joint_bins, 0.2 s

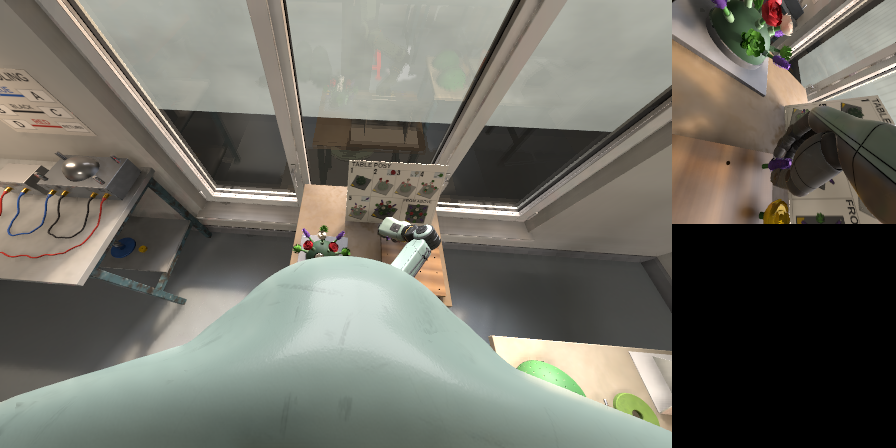R joints 38 11 81 40 -79 -107, 554 -205 50, 29 -18 -94, 52 85 0, 17, tips 20 36 149, 31 72 150, 8 71 150, -13 49 79. Torso joints 764. Base. Camera 96 4 943, 49 3 -87, 6 -100 0

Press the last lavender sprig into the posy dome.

128 128 128 128 128 128 0 130 140 123 127 123 125 127 124 126 128 128 125 128 128 128 128
